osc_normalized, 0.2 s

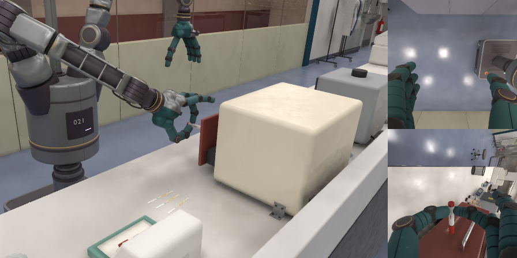R 738 171 122, 8 82 -56, -4 57 82, 8, tips 0 -22 208, 37 125 232, 0 14 211, -37 125 232. L 179 706 232, 0 0 -100, 0 -100 0, 202, tips 0 120 232, 37 -117 234, 0 -117 234, -37 -117 234. Camera 1621 -886 675, -59 71 -38, 76 65 5

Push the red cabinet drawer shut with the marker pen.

[0.074, 0.003, 0.001, 0.000, 0.000, 0.000, 1.00, 0.000, 0.000, 0.000, 0.000, 0.000, 0.000, 0.000, 0.000, 0.000, 0.000, 0.000, 0.000, 0.000, 0.000, 0.000, 0.000, 0.000, 0.000, -1.00, 0.000, 0.000, 0.000, 0.000, 0.000, 0.000, 0.000, 0.000, 0.000, 0.000, 0.000, 0.000]
